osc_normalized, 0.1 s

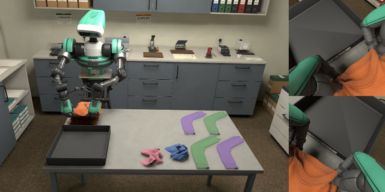R 595 -79 102, -49 17 -86, 87 12 -47, 0, tips 13 44 125, 21 53 127, 2 49 126, -12 46 122, -28 49 109. L 591 46 104, -48 -18 -86, -88 13 46, 0, tips 14 -41 125, 21 -53 126, 2 -49 125, -13 -47 121, -28 -49 109. Base. Camera 2142 345 1012, -90 5 -44, 4 100 3

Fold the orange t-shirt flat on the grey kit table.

[-0.005, 0.001, 0.020, 0.002, -0.009, 0.000, 1.00, 0.000, 0.000, 0.000, 0.000, 0.000, 0.000, 0.000, 0.000, 0.000, 0.000, 0.000, 0.000, 0.000, 0.000, 0.000, -0.004, 0.004, 0.020, -0.004, -0.005, 0.000, 1.00, 0.000, 0.000, 0.000, 0.000, 0.000, 0.000, 0.000, 0.000, 0.000, 0.000, 0.000, 0.000, 0.000, 0.000, 0.000, 0.000, 0.000, 0.000]
